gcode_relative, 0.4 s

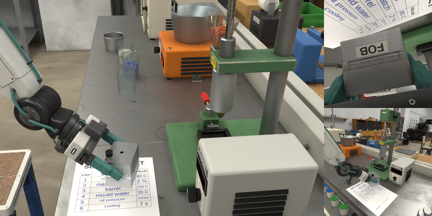R 99 -540 65, -22 -79 -57, 96 -26 0, 80. Camera -528 -565 569, 86 -9 -50, -10 -99 0

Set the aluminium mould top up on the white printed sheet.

G91 G1 X-12.6 Y13.9 Z-38.5 A0.0 B0.0 C-1.1 S69.9
